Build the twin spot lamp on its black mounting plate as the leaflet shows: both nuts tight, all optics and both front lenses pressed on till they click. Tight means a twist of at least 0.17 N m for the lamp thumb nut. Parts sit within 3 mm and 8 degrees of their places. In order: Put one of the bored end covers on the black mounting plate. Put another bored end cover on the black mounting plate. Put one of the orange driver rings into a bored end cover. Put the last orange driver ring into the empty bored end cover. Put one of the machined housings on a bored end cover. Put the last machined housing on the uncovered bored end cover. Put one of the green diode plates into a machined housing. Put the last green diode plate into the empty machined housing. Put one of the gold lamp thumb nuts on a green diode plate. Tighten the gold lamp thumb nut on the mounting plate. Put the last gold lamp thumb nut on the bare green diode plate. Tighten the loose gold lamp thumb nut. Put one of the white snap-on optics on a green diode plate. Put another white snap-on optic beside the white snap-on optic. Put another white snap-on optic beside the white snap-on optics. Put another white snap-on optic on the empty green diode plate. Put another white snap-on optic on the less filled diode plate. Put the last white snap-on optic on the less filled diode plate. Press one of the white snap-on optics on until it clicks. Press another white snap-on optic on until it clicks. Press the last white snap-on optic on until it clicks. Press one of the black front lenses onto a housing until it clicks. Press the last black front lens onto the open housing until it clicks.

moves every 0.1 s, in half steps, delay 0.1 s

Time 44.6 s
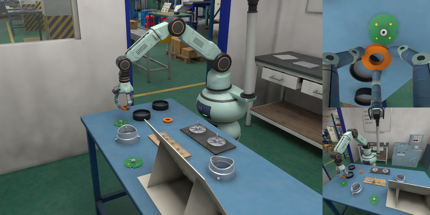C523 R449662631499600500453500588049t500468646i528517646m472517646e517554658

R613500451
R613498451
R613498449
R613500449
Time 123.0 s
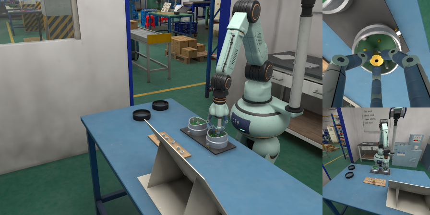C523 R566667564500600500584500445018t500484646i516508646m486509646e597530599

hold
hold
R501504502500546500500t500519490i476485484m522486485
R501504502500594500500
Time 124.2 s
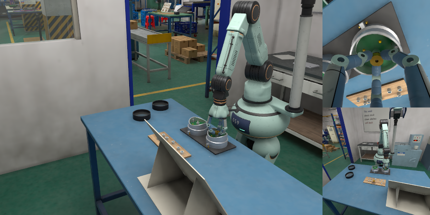C523 R566668564500600500443500418018t500484646i515508646m485509646e596531598

R500504500500614500500
R500504500500616500500
R500504500500614500500
R500504500502614499500
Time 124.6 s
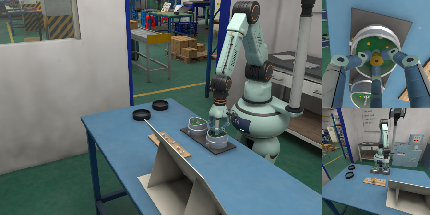C523 R566668564500600500400500500018t500484646i515508646m485509646e596531598

R500502500502614499500
R500504500500614500500
R500504500500614500500
R500502500502614499500
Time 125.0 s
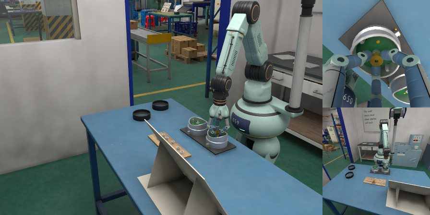C523 R566668564500600500426500567018t500484646i515508646m485509646e596531598

R500504500502614499500
R500504500500614500500
R499502503501612502500
R498504501502606499500
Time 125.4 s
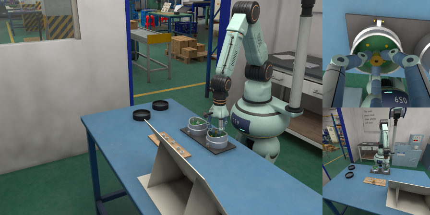C523 R566668564500600500501500600018t500484646i515508646m485509646e596531598

R500504500502566499500
R500502500500526500500
Rt500517491i480487487
hold
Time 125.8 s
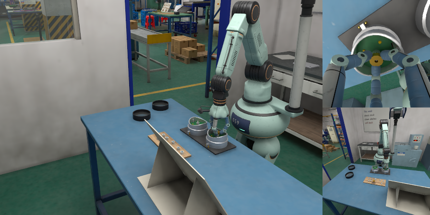C523 R566668564500600500550500587018t500483646i515508646m484508646e596531598

Rt500513494i484490491m516491491
Rt500505498i494496497m506497497
R500504500500498500500t500499500i501501500m499500500
R500504500500496500500t500497500i503501500m497501500
R501504502502492499500t500495500i504502500m496502500
R501502502500484500500t500492500i507504500m493504500
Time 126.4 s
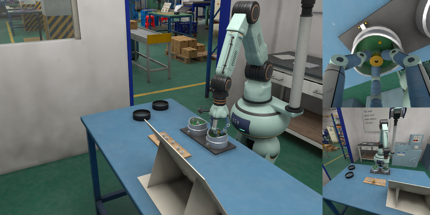C523 R566669564500600500548500588023t500481646i517510646m482509646e596531598

R500500500500470500500t500492500m495504500
R500498500500438500500t500495500
R500500500500408500500
R500500500500394500500
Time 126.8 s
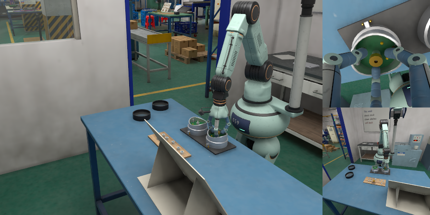C523 R566669564500600500524500597037t500473646i523513646m477513646e596531598

R500500500500390500500
R500500500499390498500
R500500500499390498500
R500500500500390500500
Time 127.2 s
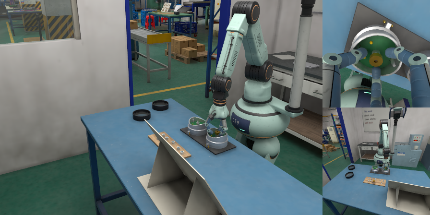C523 R566669564500600500446500584038t500473646i523514646m477513646e596531598

R500500500498392501500
R502500499499390498500
R500500500500390500500
R500500500500390500500
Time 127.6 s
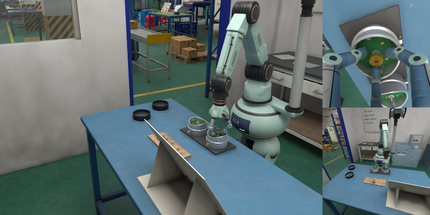C523 R566669564500600500401500517038t500473646i523514646m477513646e596531598

R500498500500390500500
R500498500499390498500
R500500500499390498500
R500500500500390500500
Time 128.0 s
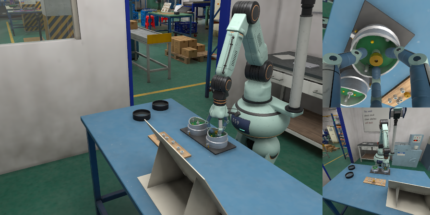C523 R566668564500600500420500440038t500473646i523514646m477513646e596531598

R500500500498390501500
R500500500498390501500
R500500500500392500500
R500500500500390500500
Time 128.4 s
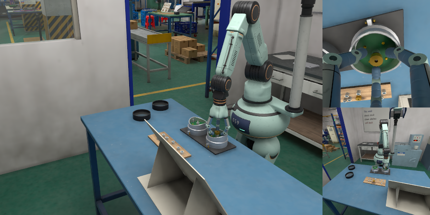C523 R566668564500600500490500400038t500473646i523514646m477513646e596531598

R500500500500390500500
R500500500500390500500
R500500500500390500500
R500500500500388500500
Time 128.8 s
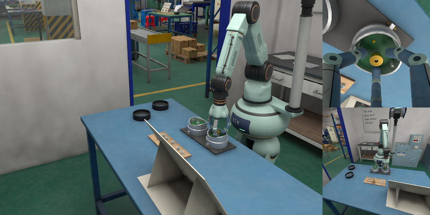C523 R566668564500600500566500425038t500473646i523514646m477513646e596531598

R500500500500390500500
R500500500498390501500
R500498500498390501500
R500498500500392500500
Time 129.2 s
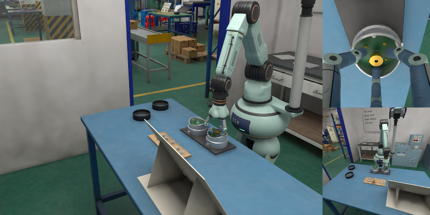C523 R566668564500600500600500499038t500473646i523514646m477513646e596531598

R500500500500398500500
R500500500500436500500
R500500500500478500500
hold
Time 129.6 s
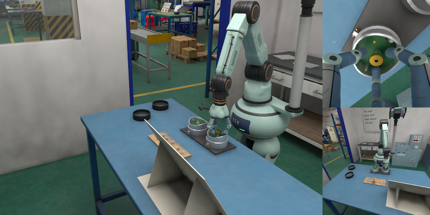C523 R566668564500600500578500562038t500473646i523514646m477513646e596531598

hold
R500500500500500500500t500504500i496498500m503498500
hold
hold
Rt500504500i496498500m503498500
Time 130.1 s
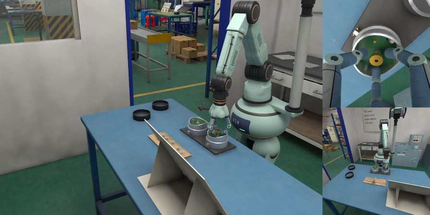C523 R566668564500600500577500563033t500476646i521513646m478512646e596531598

Rt500504500i496498500m503498500
Ri496498500m503498500
Rt500504500i496497500m503498500
Rt500504500i496497500m503498500
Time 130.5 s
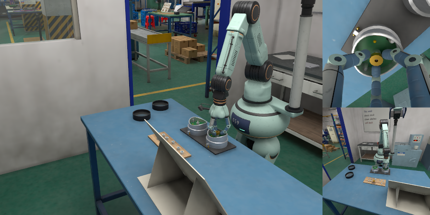C523 R566668564500600500577500563025t500480646i517510646m482510646e596531598

Ri501500500m503498501
Rt500499500i499499499m500501500
Rt500506497i490494495m508496496
Rt500512494i483490491m515492491
R500500500500504500500t500513494i483490490m515491491
R500500500500528500500i484490491
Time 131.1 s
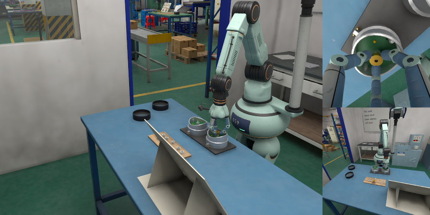C523 R566668564500600500578500563019t500483646i515509646m484509646e596531598

R500500500500556500500
R500500500500584500500
R500500500500606500500m514492493
R500500500500614500500t500513494i482490490m516490491
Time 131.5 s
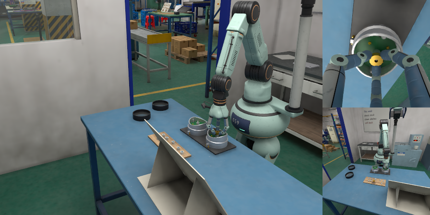C523 R566668564500600500598500519019t500483646i515508646m485509645e596531598

R500500500500616500500t500515492i480489488m518489489
R500500500502616499500t500517491i478488486m520488487
R500500500502616499500
R500500500500616500500
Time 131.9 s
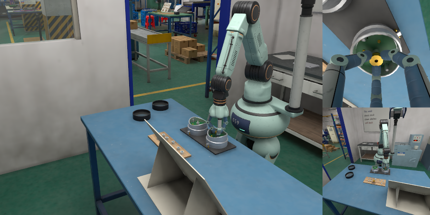C523 R566668564500600500578500437018t500483646i515508646m485509645e596531598

R500500500500616500500m519487488
R500500500500616500500
R500500500500616500500
R500498500500616500500
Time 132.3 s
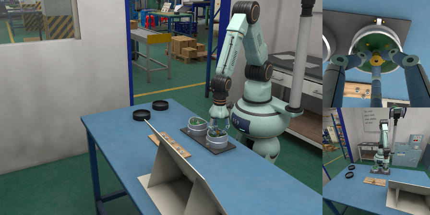C523 R566668564500600500502500400018t500483646i515508646m485509645e596531598

R500500500502616499500
R500500500502616499500
R500498500500616500500
R500500500500616500500
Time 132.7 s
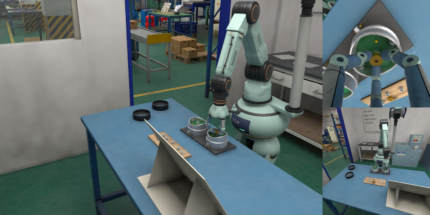C523 R566668564500600500425500434018t500483646i515508646m485508645e596531598

R500500500500616500500
R500498500500616500500
R500500500500614500500
R500500500502616499500
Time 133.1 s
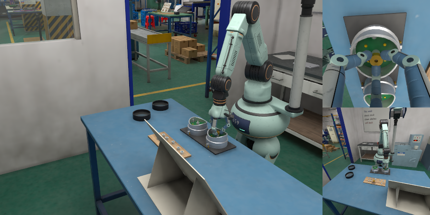C523 R566668564500600500401500515018t500483646i515508646m485508645e596531598

R500498500502616499500
R500500500501616502500
R500500500501614502500
R500498500500616500500
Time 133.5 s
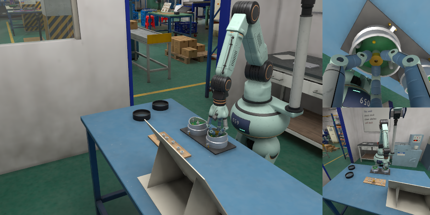C523 R566668564500600500448500585018t500483646i515508646m485508645e596531598

R500500500500616500500
R500500500502616499500
R500498500502608499500
R500500500500568500500
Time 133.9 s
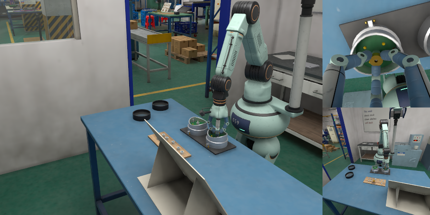C523 R566668564500600500539500592018t500483646i515508646m485508645e596531598

R500500500500524500500
R500498500500504500500t500514493i481490489m517489490
Rt500511495i485492492m513491493
Rt500509496i488494494m510493494
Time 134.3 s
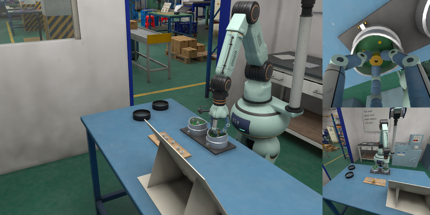C523 R566668564500600500549500587018t500483646i514509646m485508645e596531598

R500500500500498500500t500503499i496498498m504498498
R500500500500494500500t500499500i501500500m500501500
R502500499500484500500t500497500i503501500m498501500
R502500499500468500500t500496500i504502500m497502500
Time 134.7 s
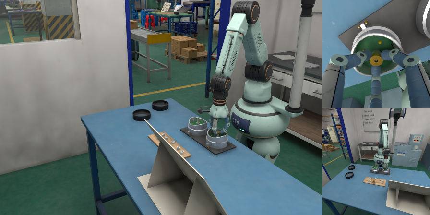C523 R566668564500600500546500589021t500481646i516510646m483509646e596531598

R500500500500432500500
R500500500500400500500m498501500
R500500500500386500500t500498500i502501500m499501500
R500500500500382500500t500498500i502501500m498501500
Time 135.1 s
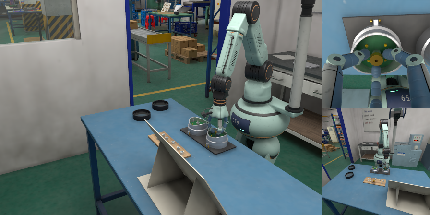C523 R566668564500600500491500600028t500478646i519511646m481511646e596531598

R500500500498380501500
R500500500497382499500
R500500500499382498500t500499500
R500500500500382500500
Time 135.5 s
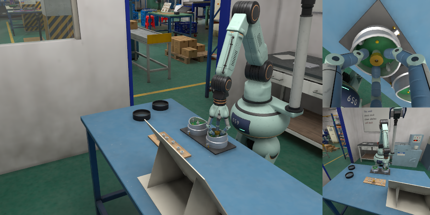C523 R566668564500600500417500556032t500476646i521512646m479512646e596531598

R500500500500382500500
R500500500500380500500
R500500500500382500500m500501501
R500500500500382500500
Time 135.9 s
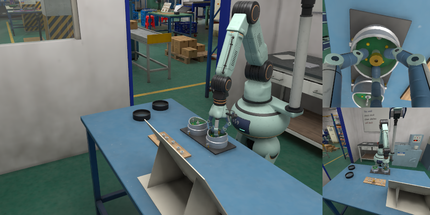C523 R566668564500600500404500471032t500476646i521512646m479512646e596531598

R500500500500382500500
R500500500499382498500
R500500500499382498500
R500500500498382501500
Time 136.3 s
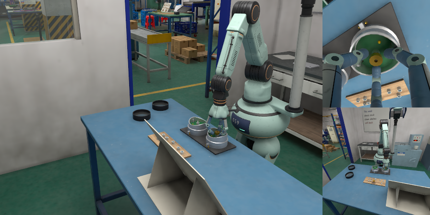C523 R566668564500600500462500407033t500476646i521512646m479513647e596531598

R500500500498382501500
R500500500500382500500
R500500500500382500500
R500500500500382500500
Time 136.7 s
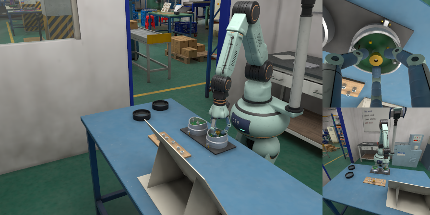C523 R566668564500600500548500412033t500476646i521512646m479513647e596531598

R500500500500382500500
R500500500500382500500
R500500500498382501500
R500500500498382501500
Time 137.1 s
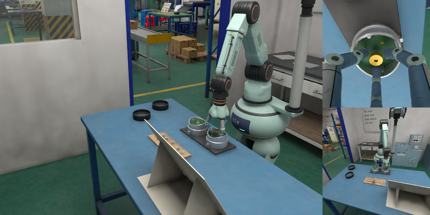C523 R566668564500600500598500482033t500476646i521512646m479513647e596531598

R500500500500382500500
R500500500500390500500
R500500500500432500500
R501500502500476500500
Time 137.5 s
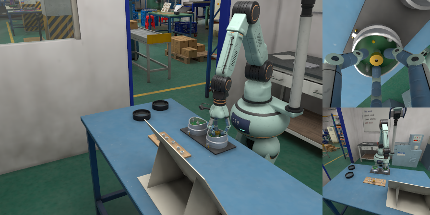C523 R566668564500600500581500559033t500476646i521512646m479513647e596531598

hold
R500500500
Rt500504501i496498501m505497500
hold
Rt500504500i496497500
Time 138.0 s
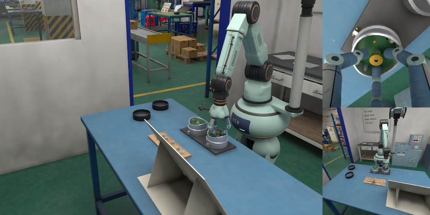C523 R566668564500600500578500563032t500476646i521512646m479512647e596531598

Rt500506500i495497500m505497500
Rt500506500i495497500m505497500
Rt500501500i499499500m503498500
Rt500506497i491494495m509494495
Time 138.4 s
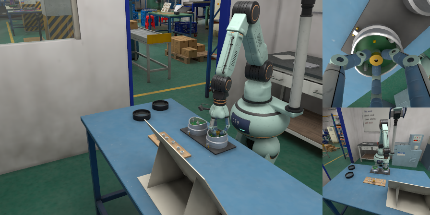C523 R566668564500600500578500562022t500481648i516510648m484510648e596531598

Rt500513493i482489489m517490489
R500500500500504500500t500519490i476486484m523486484
R500500500500528500500i477487485m522488485
R500500500500556500500
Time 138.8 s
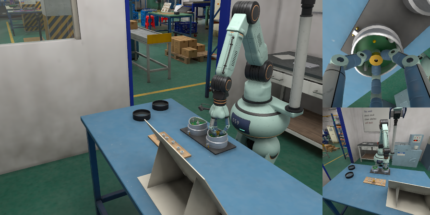C523 R566668564500600500579500562019t500482647i515509647m486508647e596531598

R500498500500584500500m521487486
R500498500500604500500
R499500498500614500500
R500500500500616500500
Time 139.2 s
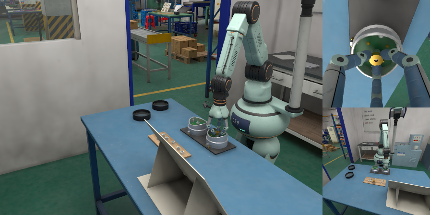C523 R566668564500600500600500507018t500482646i516508646m487509646e596531598

R500498500502618499500
R500498500502614499500
R500500500500616500500
R500498500500616500500
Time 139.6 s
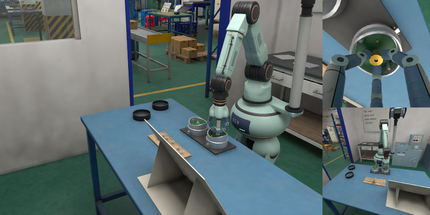C523 R566669564500600500570500429018t500482646i516508646m487509646e596531598

R498498501500616500500i476490486m519486487
R500500500502616499500
R500498500500616500500
R500498500500616500500
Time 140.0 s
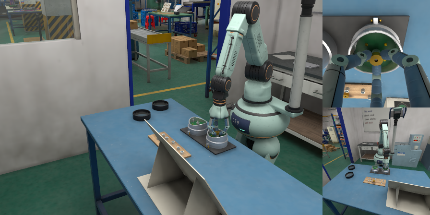C523 R566669564500600500490500400018t500482646i515508646m486509646e596531598

R500500500500616500500
R500500500500616500500
R500498500500616500500
R500498500500616500500
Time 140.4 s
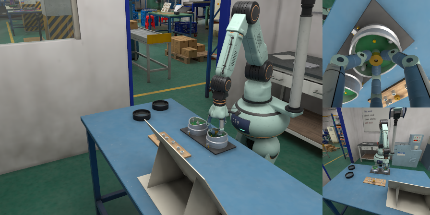C523 R566669564500600500418500443018t500482646i515509646m486508646e596531598

R500500500502616499500
R500500500502616499500
R500498500500616500500
R500498500500616500500
